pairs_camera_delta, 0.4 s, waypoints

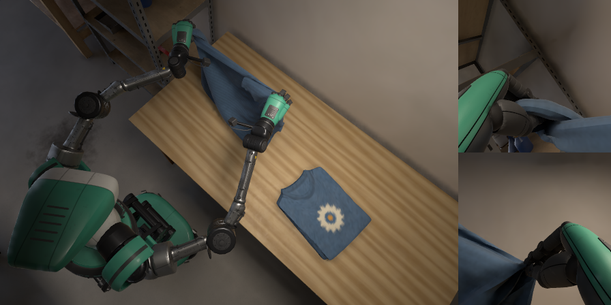R 178 -202 984, 38 -44 81, 31 -77 -56, 0, tips 14 41 125, 22 51 126, 4 51 126, -13 47 121, -27 49 109. L -147 -488 1075, 9 -51 86, -4 86 51, 0, tips 18 -40 125, 22 -53 126, 4 -47 125, -12 -47 122, -28 -49 109. Base. Camera 2077, 0 -31 -95

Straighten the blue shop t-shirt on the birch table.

R: position x=+4 y=-1 z=+20 rotation rx=+2.8 ry=+1.9 rz=+0.6 thumb thumb_x=+8 thumb_y=+45 thumb_z=-30 index index_x=-4 index_y=-27 index_z=-15 middle middle_x=+1 middle_y=-15 middle_z=-9 little little_x=+0 little_y=+0 little_z=+0 | L: position x=+3 y=+0 z=+24 rotation rx=+5.1 ry=+2.5 rz=+10.2 thumb thumb_x=+5 thumb_y=-45 thumb_z=-29 index index_x=-4 index_y=+30 index_z=-16 middle middle_x=+1 middle_y=+11 middle_z=-7 | base forward=+0 left=+0 turn_left=+0.0
